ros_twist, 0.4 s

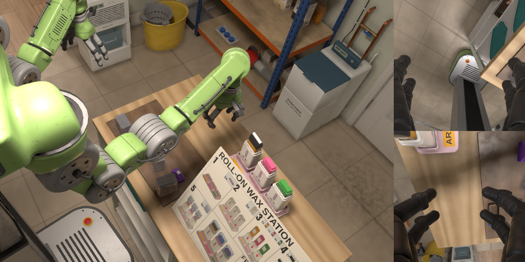R 607 -149 182, 0 0 -100, -97 23 0, 60, tips 19 -38 146, 18 38 146, -18 38 146, -18 -38 146. L 392 348 195, 0 0 -100, 42 -91 0, 126, tips 18 74 147, 18 -74 147, -18 -74 147, -18 74 147. Base. Camera 14 -590 1133, 42 38 -82, 77 -63 10

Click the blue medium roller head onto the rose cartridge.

right_twist: {linear: {x: -0.077, y: 0.210, z: -0.083}, angular: {x: 0.00, y: 0.00, z: -0.05}}
right_gripper: {position: 0.061}
right_thumb: {thumb_x: 0.000, thumb_y: 0.000, thumb_z: 0.000}
right_index: {index_x: 0.000, index_y: 0.000, index_z: 0.000}
right_middle: {middle_x: 0.000, middle_y: 0.000, middle_z: 0.000}
right_ring: {ring_x: 0.000, ring_y: 0.000, ring_z: 0.000}
left_twist: {linear: {x: 0.000, y: 0.000, z: 0.000}, angular: {x: 0.00, y: 0.00, z: 0.00}}
left_gripper: {position: 0.126}
left_thumb: {thumb_x: 0.000, thumb_y: 0.000, thumb_z: 0.000}
left_index: {index_x: 0.000, index_y: 0.000, index_z: 0.000}
left_middle: {middle_x: 0.000, middle_y: 0.000, middle_z: 0.000}
left_ring: {ring_x: 0.000, ring_y: 0.000, ring_z: 0.000}
cmd_vel: {linear: {x: 0.000, y: 0.000}, angular: {z: 0.000}}
